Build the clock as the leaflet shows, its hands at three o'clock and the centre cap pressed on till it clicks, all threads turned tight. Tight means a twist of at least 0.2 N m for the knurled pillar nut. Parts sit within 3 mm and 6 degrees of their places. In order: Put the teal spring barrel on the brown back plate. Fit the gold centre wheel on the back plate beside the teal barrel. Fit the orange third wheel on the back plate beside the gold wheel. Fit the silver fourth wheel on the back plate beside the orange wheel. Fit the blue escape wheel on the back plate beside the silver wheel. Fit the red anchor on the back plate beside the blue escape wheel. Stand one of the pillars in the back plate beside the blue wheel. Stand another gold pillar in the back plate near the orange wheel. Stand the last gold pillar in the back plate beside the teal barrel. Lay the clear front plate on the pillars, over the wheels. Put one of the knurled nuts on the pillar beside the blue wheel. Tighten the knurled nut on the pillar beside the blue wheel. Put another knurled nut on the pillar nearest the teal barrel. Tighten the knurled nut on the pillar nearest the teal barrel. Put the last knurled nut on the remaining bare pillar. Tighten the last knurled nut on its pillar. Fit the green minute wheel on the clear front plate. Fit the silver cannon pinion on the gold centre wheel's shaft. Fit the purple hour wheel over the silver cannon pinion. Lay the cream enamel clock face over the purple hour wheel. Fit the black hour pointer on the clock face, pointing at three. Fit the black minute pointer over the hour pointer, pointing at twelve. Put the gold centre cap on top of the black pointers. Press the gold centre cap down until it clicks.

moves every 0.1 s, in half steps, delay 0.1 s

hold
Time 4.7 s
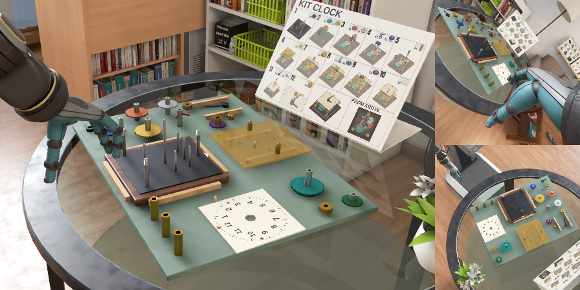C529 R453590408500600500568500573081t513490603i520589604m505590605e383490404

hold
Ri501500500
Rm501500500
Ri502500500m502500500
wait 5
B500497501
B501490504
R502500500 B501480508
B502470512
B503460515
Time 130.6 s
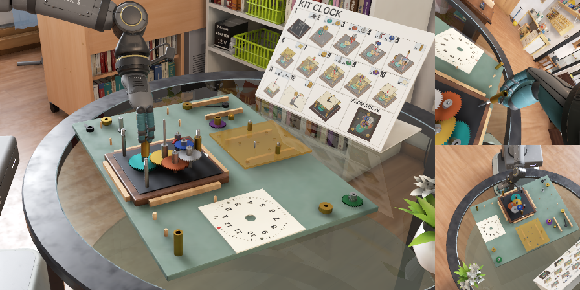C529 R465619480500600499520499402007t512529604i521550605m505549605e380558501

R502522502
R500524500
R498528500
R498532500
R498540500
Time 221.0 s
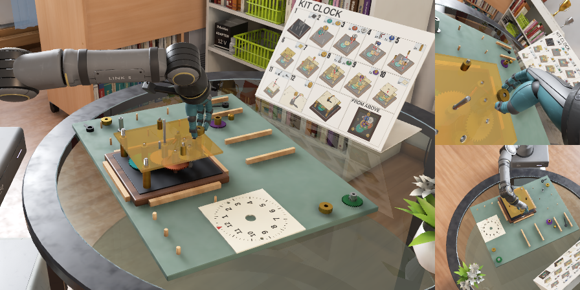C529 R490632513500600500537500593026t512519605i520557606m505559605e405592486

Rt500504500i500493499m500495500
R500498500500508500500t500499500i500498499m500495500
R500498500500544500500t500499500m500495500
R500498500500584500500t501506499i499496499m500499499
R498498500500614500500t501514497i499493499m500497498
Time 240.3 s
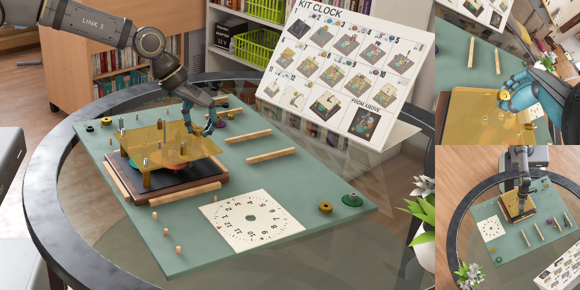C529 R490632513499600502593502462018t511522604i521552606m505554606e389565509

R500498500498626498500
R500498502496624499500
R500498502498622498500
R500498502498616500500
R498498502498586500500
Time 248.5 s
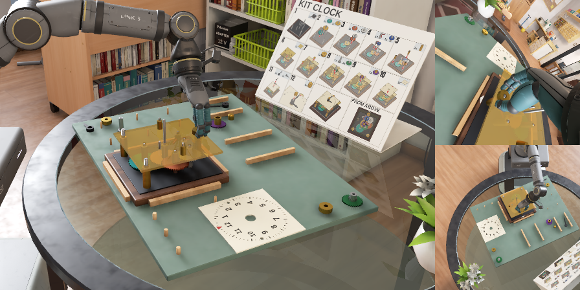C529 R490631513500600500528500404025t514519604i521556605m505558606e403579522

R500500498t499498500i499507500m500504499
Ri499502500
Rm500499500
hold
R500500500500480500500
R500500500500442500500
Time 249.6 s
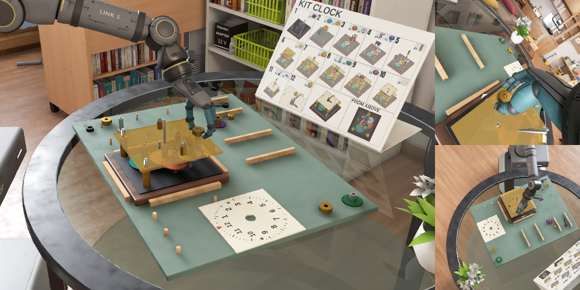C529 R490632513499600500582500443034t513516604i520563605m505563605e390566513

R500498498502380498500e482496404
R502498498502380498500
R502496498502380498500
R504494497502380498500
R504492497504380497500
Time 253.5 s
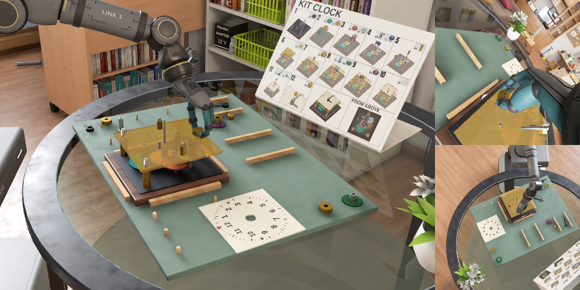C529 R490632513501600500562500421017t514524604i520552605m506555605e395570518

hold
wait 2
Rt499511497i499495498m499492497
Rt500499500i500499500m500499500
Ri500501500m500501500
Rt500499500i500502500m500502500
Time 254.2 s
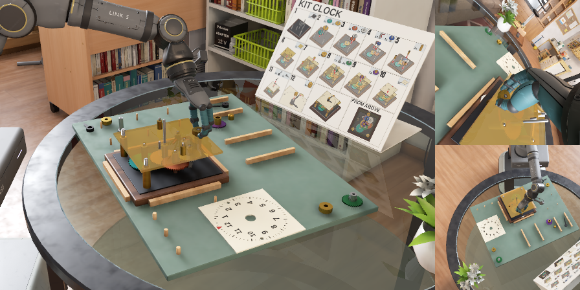C529 R490632513501600499552499415020t514522604i521553605m506556606e397572520

R498496500t500499500i500502500
Rt500498500i500502500m500502500
Rt499494500i499507500m500506500
Rt499495500i499508500m499505499
Rt499497500i499506500
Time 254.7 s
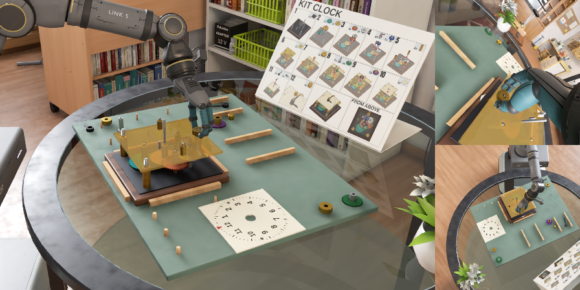C529 R490631513500600499552499415031t514517604i520560605m506561606e397572520

Ri500502500
Rt499500500
hold
R500500500502480500500
R500500498502444500500
R500500498500412500500
R498498498500392500500
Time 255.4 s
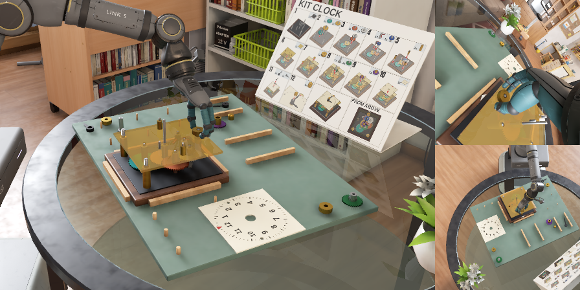C529 R490632513500600500561500421033t513516604i520562605m505562605e395570519

R498500500500386500500
R498498498500384500500
R500498498500384500500e488504405
R502498498502386500500
R503496495502406498500
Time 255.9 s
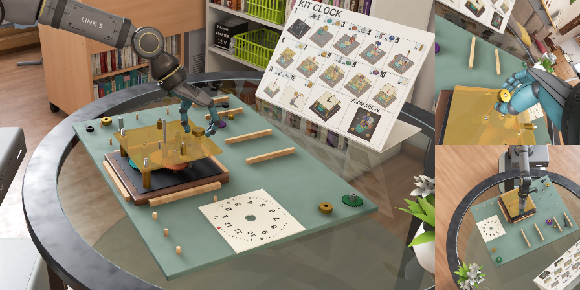C529 R489632513499600499599501489033t513516604i520562605m505562605e388565505

R503494495504440497500
hold
R500498500
hold
hold
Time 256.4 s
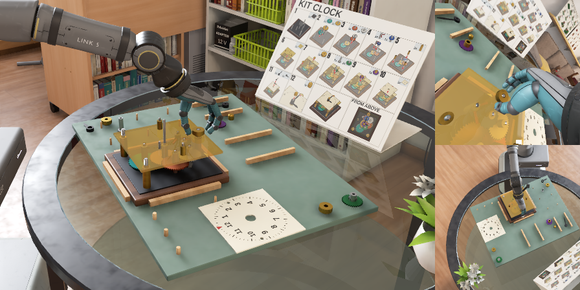C529 R490632513500600500595500532033t513516604i520562605m505562605e389569493

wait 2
Rt500505500i500495500m500495500
R498500500
Ri500495500
Rt500504500i500495500m500495500
Rt500504500i500495500
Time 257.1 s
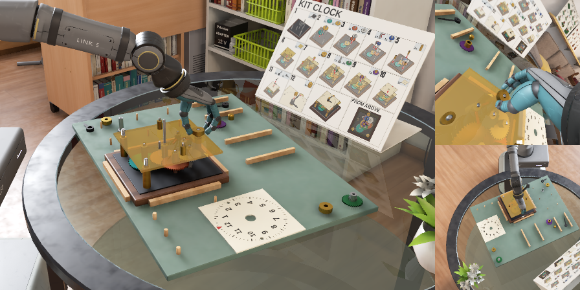C529 R489632513500600500595500531024t513521604i520557605m505558605e389569493

Ri500495500m500495500
Rt500500499i500499500m500499500
R500500500500504500500t501510497i499496498m500495498
R500500500500522500500t502520494i498491497m500491496
R500500500500542500500t503526490i498488495m499488494
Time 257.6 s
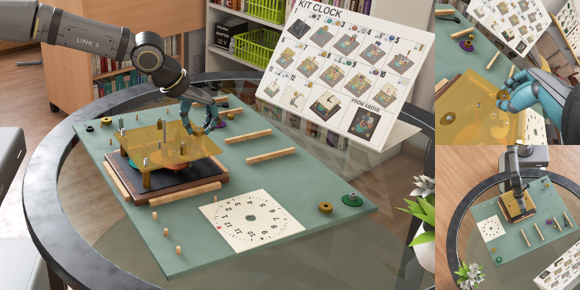C529 R489632513500600500596500528019t513523604i520554605m505555605e389568494

R500498500500558500500t503525491i498488496
R500498500500564500500i498488496m499488495
R500498500500566500500
R500498500500568500500
R500498500498568500500
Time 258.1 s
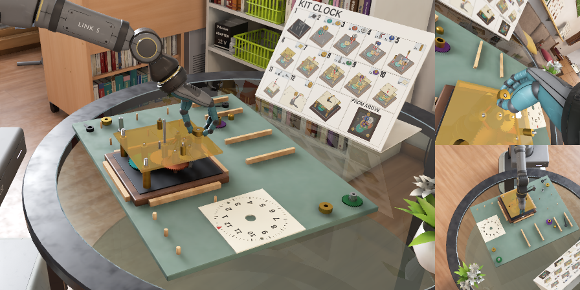C529 R489632513500600501599500489017t512524604i521553605m504555605e388565504

R500498500498568498500
R500498500498568498500
R500498500498564498500
R500498500500546500500
hold
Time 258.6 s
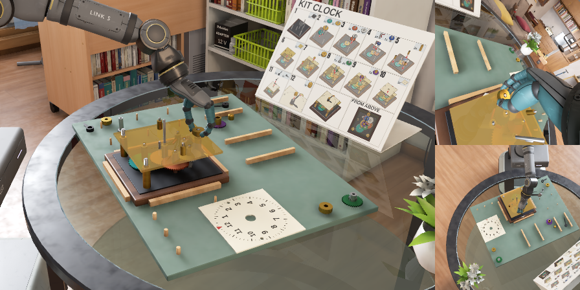C529 R489632513500600500582500442017t512524604i521553605m504555605e391566515

hold
hold
hold
R500498500500514500500
R500498500500528500500
R498498500500538500500
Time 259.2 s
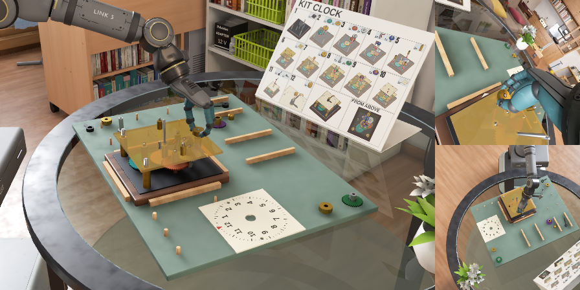C529 R489632513500600500579500438017t512524604i521553605m504555605e391567516

R498498500500540500500
R498498500500528500500
hold
hold
Ri497486495m500486494
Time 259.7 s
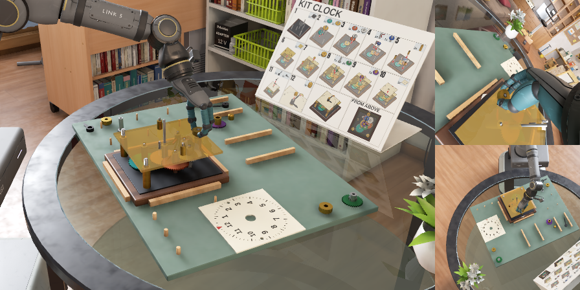C529 R489632513500600500563500422017t512525604i521554605m504556605e394570519

hold
hold
R498498500500514500500
R498498500500528500500
R498500500500538502500e526526510
R498498500500540502500
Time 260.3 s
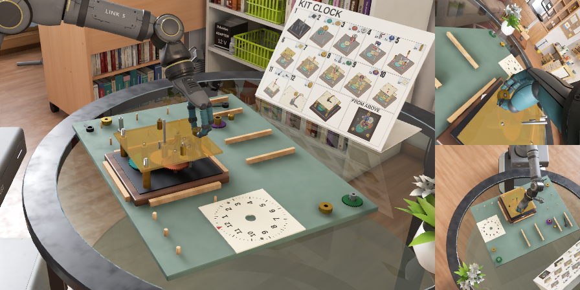C529 R489632513501600500555500417017t512525604i520554605m505555605e395571520

R498498500500530500500
hold
hold
hold
hold
R498498500500514502500
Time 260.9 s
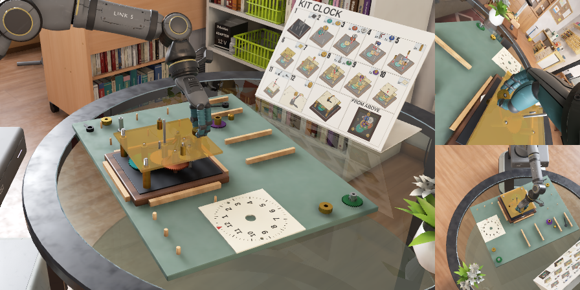C529 R490632513501600500541500409017t511525604i520554605m505556605e399575522

R498498500500526502500
R498500500500538500500t505523491
R496500501500540500500
R496500501500530500500
hold
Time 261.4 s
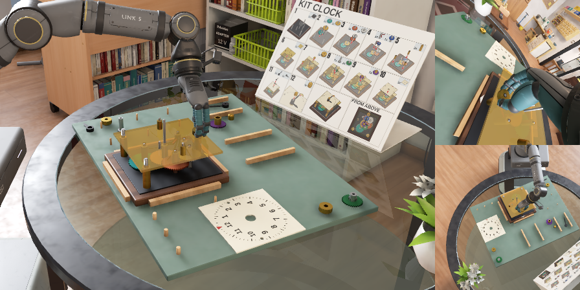C529 R490632513501600500522499403017t511525604i521554605m505556605e403580523

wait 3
R498498500t503512497i498493498m500493498
Rt499500500i500499500m500499500
Rt500499500i500501500m500501500
Rt500499500i500502500m500501500
Rt501498500i500502500m500502500
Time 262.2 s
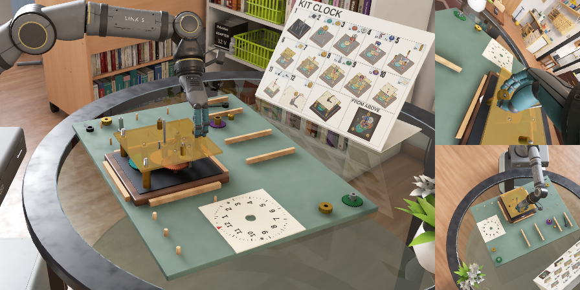C529 R489632513500600499518499402022t511523604i521556606m505558606e405582524

Rt500497500i500502500
Rt501494500i499506499m500506499
Ri499506499m500505499
Rm500503499
Rt501498500i500501500
Rm500499500
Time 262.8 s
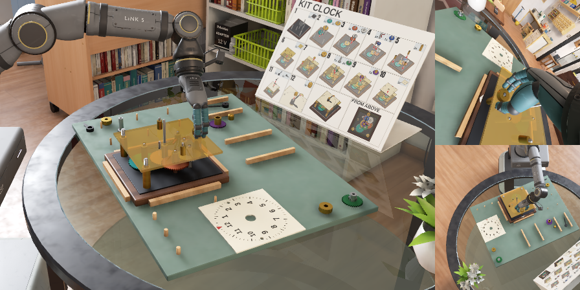C529 R489632513500600500518500402033t512517604i520562605m505563605e405582524

R500500498
R500500498500480500500
R500500498500444500500
R500498498500412500500
R498498500500394500500
R498498500502388500500
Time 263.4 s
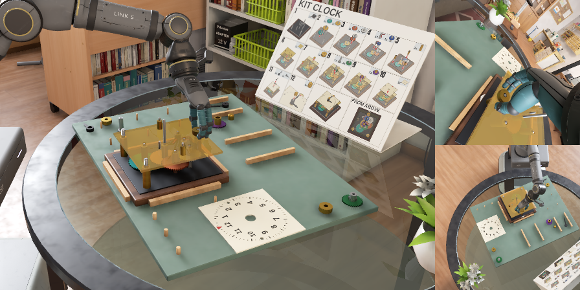C529 R489632513500600500555500417033t513517604i520562605m505562605e396571520

R498498500502386500500
R500496498502386500500
R500498498500386500500
R500498498500386500500e485498409
R502498498502386498500
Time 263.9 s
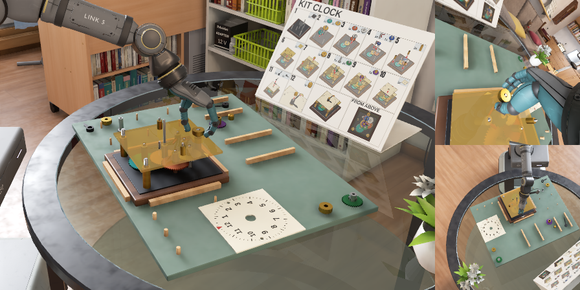C529 R489632513499600499597501476033t513517604i520562605m505562605e389564510

R503496495502406498500
R503494495504442497500
hold
R500498500502492500500
hold
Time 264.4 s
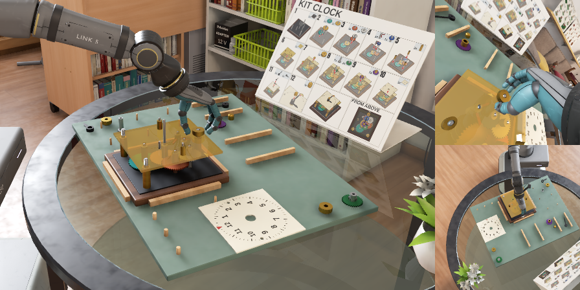C529 R489632513500600500597500526033t513517604i520562605m505562605e389567495

hold
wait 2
Rt500504500i499496500m500496500
R502498500502500500500
Rt500504500m500496500
Rt500503500i500496500m500496500
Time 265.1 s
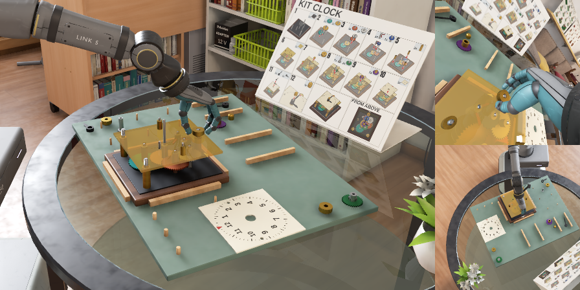C529 R489632513500600500596500527026t513520604i520559605m505559605e389568495

Rt500503500m500496500
Rt500499500i500497500m500496500
Ri500496500m500496500
R500500500500504500500m500501500
R500500500500522500500t500499500i500496500
R498500500500544502500t500501500i500501500m500499500
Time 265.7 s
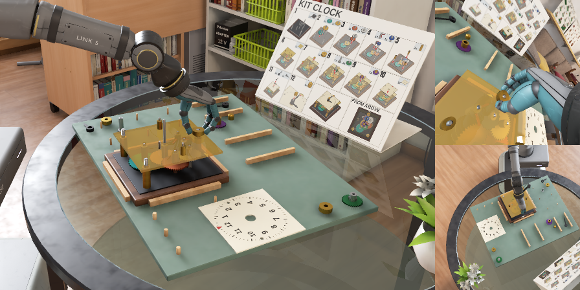C529 R489632513500600500596500527023t513519604i520554605m505555605e389568495

R498500500500558502500t501510498i499497499m500494498
R500498500500566500500t501516496i499494498m500491497
R500498498500566500500t501516496i499493498m500490497
R500498498500568498500t502516495i499492498m500489496
R499498496500568498500t504519494i499492497m499487495
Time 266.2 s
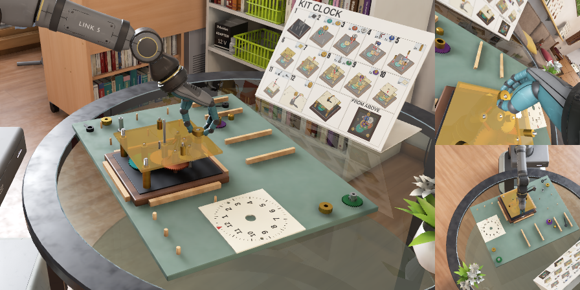C529 R489632514500600501599500484018t511523604i520552605m506556606e388564508

R499498496498568500500t505521493i498491497m499485494
R499498496498568500500t506522492i498490496m498485493
R498498498498566500500t507522492m499484493
R498498498500548500500t508522492
hold
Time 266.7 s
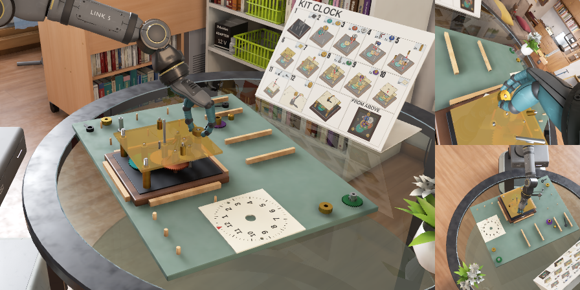C529 R490632514501600500580500441017t508524603i520551605m506556606e391566517

hold
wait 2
Rt502511497i499496499m499491497
Rt499500500i500500501m500499500
Rt500499500i500501500m500501500
Rt500498500i500501500m500501500
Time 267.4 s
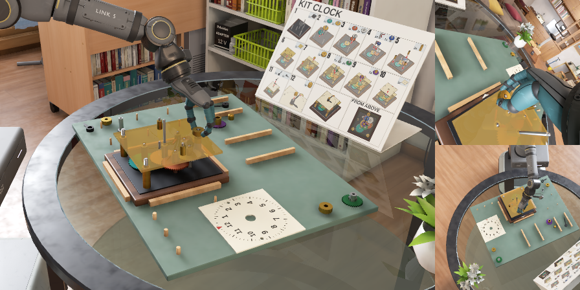C529 R490631514501600500576500435019t513524604i521552605m507558606e392567517

Rt500498500i500502499m500501499
Rt500497500i499502499m500502499
Rt500492500i500510500m499508499
R500500500500500500500i500511500m499506499
R500500500t500494501i499510501m499504500
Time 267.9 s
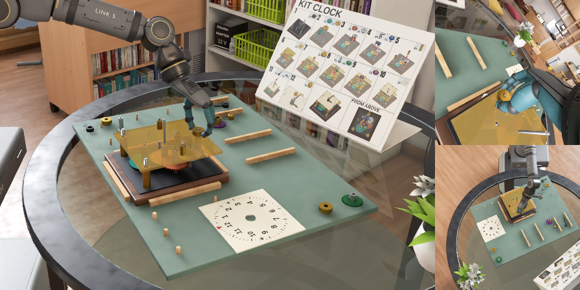C529 R489631513501600500576500435033t513517604i521562605m506564605e392567517

Ri499504500
R498486500i499500500
R494464503
R475452518
R442458542
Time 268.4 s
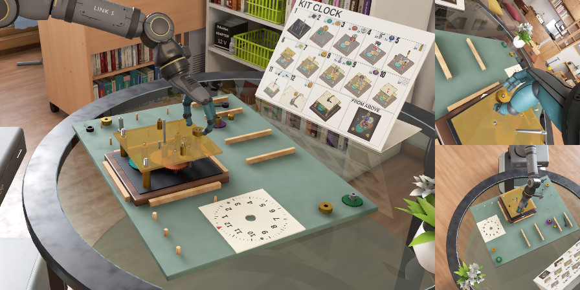C529 R488627514501600500576500435039t513514605i520565605m506565605e390565517

R412476565500498502500
R393488579
R388500583500498502500
R388510583
R388522583500498500500
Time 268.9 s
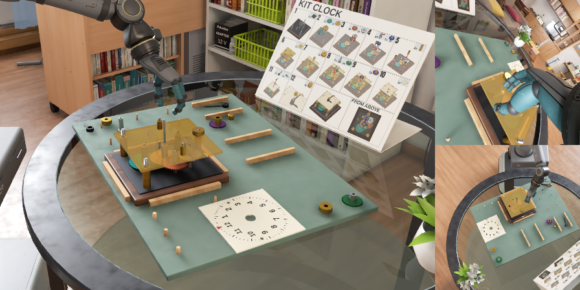C529 R468625529501600500577500436038t513514605i520565605m506565605e374557519

R390532581
R390538581500498502500
R392540581500498502500
R392540581
R393540579500498502500
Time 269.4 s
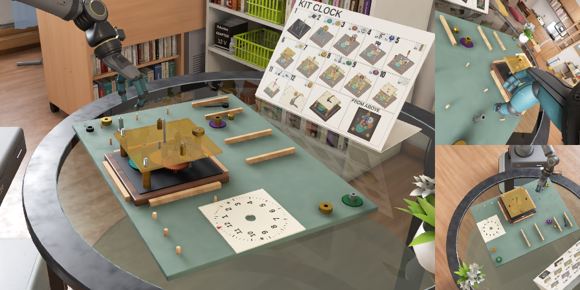C529 R447631545501600500578499437038t513514605i520565605m506565605e364554520

R410540566
R435542545
R464536526
hold
hold
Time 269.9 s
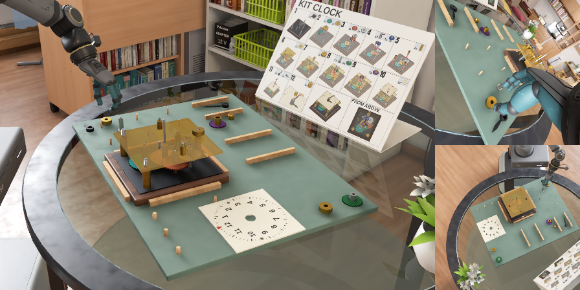C529 R431639556501600500578499437038t513514605i520565605m506565605e361554521

R500502500
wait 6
R502500498
hold
hold
R500514498500498500500
R498528498
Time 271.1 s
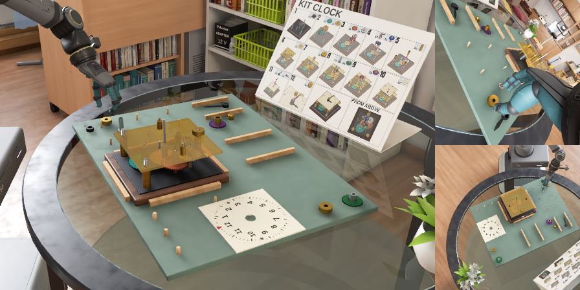C529 R431640556501600500578500437038t513514605i520565605m506565605e362554521

R496540499498498502500
R496540499
R498536500
R500530500
hold
